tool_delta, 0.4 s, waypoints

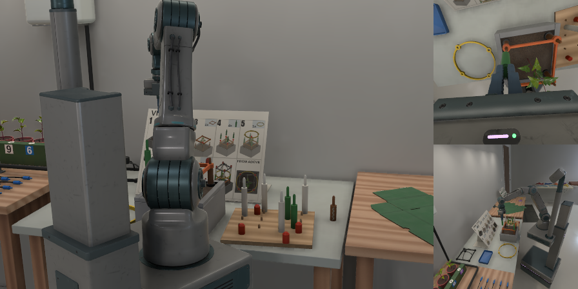R -167 319 1630, 0 100 0, 93 1 -36, 7. Base. Camera 1367, -1 24 97, 100 3 0

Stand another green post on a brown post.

R501502518500500500494 B500500500
